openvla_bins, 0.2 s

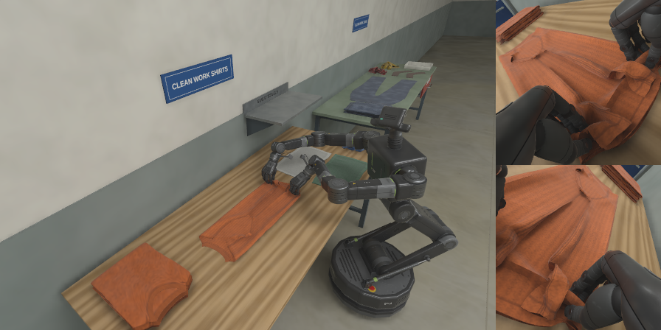R 146 108 1756, 4 85 52, -60 44 -67, 8, tips 15 28 126, 22 51 126, 4 52 126, -13 49 122, -28 51 110. L 279 152 1671, -6 75 66, 88 -27 39, 8, tips 16 -31 125, 22 -51 126, 4 -55 125, -12 -56 122, -28 -53 110. Base. Camera 1045, -5 -85 -53

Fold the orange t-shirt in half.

128 128 128 128 128 128 0 128 132 127 128 128 128 128 128 128 128 128 128 128 128 128 128 128 128 128 128 128 0 128 131 128 128 128 128 128 130 128 128 130 127 128 130 128 128 128 128
